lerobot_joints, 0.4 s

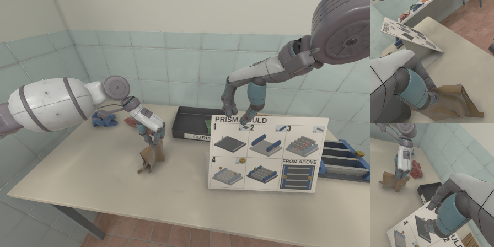R joints 135 60 -90 133 86 -66 39, 555 -106 342, 0 0 -100, 78 62 0, 25, tips 21 35 153, 29 81 155, 6 81 155. L joints 100 59 -79 110 111 -67 -53, 610 177 134, -1 0 -100, 11 99 0, 0, tips 21 -43 153, 26 -62 155, 9 -56 79. Torso joints 459. Base. Head 6 40. Camera 211 8 587, 76 7 -64, 10 -100 0
{"right_j1.pos": 134.5, "right_j2.pos": 59.7, "right_j3.pos": -90.3, "right_j4.pos": 132.7, "right_j5.pos": 86.2, "right_j6.pos": -65.5, "right_j7.pos": 39.0, "right_grip.pos": 21, "right_thumb_x.pos": 21.4, "right_thumb_y.pos": 35.2, "right_thumb_z.pos": 152.9, "right_index_x.pos": 29.4, "right_index_y.pos": 80.8, "right_index_z.pos": 154.5, "right_middle_x.pos": 5.9, "right_middle_y.pos": 80.6, "right_middle_z.pos": 154.5, "left_j1.pos": 99.7, "left_j2.pos": 59.0, "left_j3.pos": -78.8, "left_j4.pos": 109.6, "left_j5.pos": 110.9, "left_j6.pos": -66.5, "left_j7.pos": -52.6, "left_grip.pos": 0, "left_thumb_x.pos": 21.2, "left_thumb_y.pos": -43.4, "left_thumb_z.pos": 153.1, "left_index_x.pos": 25.9, "left_index_y.pos": -62.4, "left_index_z.pos": 154.5, "left_middle_x.pos": 8.6, "left_middle_y.pos": -56.0, "left_middle_z.pos": 78.8, "t1.pos": 459.5, "forward.pos": 0.0, "left.pos": 0.0, "turn_left.pos": 0.0, "pan.pos": 5.6, "tilt.pos": 40.1}

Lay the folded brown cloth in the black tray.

{"right_j1.pos": 134.4, "right_j2.pos": 59.8, "right_j3.pos": -90.4, "right_j4.pos": 132.7, "right_j5.pos": 86.1, "right_j6.pos": -65.4, "right_j7.pos": 39.0, "right_grip.pos": 21, "right_thumb_x.pos": 21.5, "right_thumb_y.pos": 35.0, "right_thumb_z.pos": 153.0, "right_index_x.pos": 29.4, "right_index_y.pos": 81.2, "right_index_z.pos": 154.8, "right_middle_x.pos": 5.7, "right_middle_y.pos": 81.1, "right_middle_z.pos": 155.1, "left_j1.pos": 98.8, "left_j2.pos": 56.3, "left_j3.pos": -81.0, "left_j4.pos": 110.3, "left_j5.pos": 107.3, "left_j6.pos": -62.7, "left_j7.pos": -49.1, "left_grip.pos": 0, "left_thumb_x.pos": 24.2, "left_thumb_y.pos": -72.2, "left_thumb_z.pos": 142.3, "left_index_x.pos": 30.2, "left_index_y.pos": -35.5, "left_index_z.pos": 141.6, "left_middle_x.pos": 8.7, "left_middle_y.pos": -56.1, "left_middle_z.pos": 78.8, "t1.pos": 460.1, "forward.pos": 0.1, "left.pos": 0.0, "turn_left.pos": 0.0, "pan.pos": 5.6, "tilt.pos": 40.1}
